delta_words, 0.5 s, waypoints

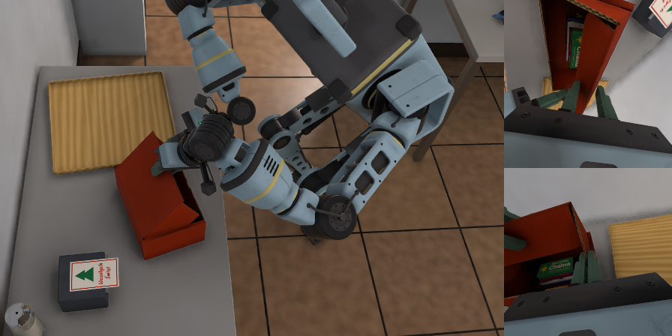R -92 1103 806, -86 34 -38, -39 3 92, 3. L -83 1040 703, -48 86 19, -84 -38 -39, 30. Base. Camera 1221, 9 82 57, 99 -11 0

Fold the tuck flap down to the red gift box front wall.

R right 2 down 2 tipaway 0 open 12 L left 2 down 2 tipaway 0 close 1 B500500500
